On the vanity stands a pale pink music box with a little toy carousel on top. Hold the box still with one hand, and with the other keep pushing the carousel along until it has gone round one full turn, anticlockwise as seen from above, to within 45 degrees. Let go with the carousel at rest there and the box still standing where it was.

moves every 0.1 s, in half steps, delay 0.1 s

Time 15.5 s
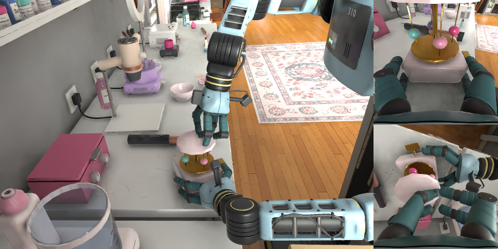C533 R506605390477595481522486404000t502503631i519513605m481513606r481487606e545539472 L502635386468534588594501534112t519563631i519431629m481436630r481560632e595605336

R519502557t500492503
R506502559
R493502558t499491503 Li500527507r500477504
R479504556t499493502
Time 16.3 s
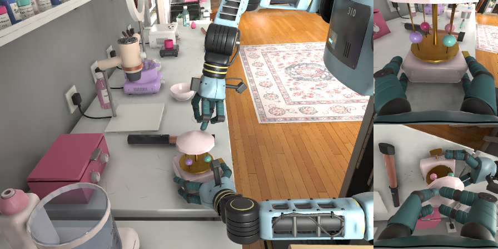C533 R502604405478596481522486403000t501497633i519513605m481513606r481487606e543537486 L502635386467534588594501534112t519563631i519431629m481436630r481560632e595605336

R463506507
R471504502t500499500
R484502500t500501500
hold
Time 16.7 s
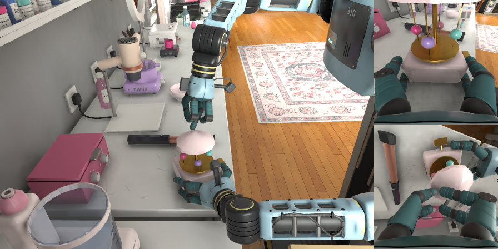C533 R497604406478596481522486403002t501495634i519513605m481513606r481487606e543538484 L502635386468534588594501534112t519563631i519431629m481436630r481560632e595605336

Rt500502499 Li500528507m500530505
Rt500504498
Rt500505498
hold
R502498500
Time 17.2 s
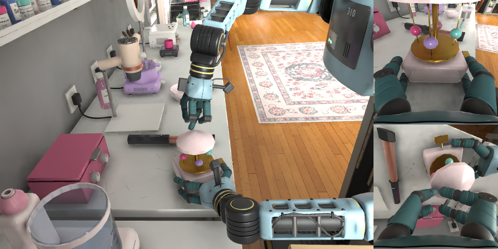C533 R496604406477596481522486403000t501497633i519513605m481513606r481487606e543538484 L502635386468534588594501534112t519563631i519431629m481436630r481560632e596605336

R502496500t500506498
R502488500t500506498 Lt500492503i500514505m500515504r500489503
R504480501t500505498 Lt500499500i500499500m500499500r500499500
R504466503 Lt500502500i500498499m500498500r500502500
R507452507t500499500 Lt500503500i500497498m500496500r500504500
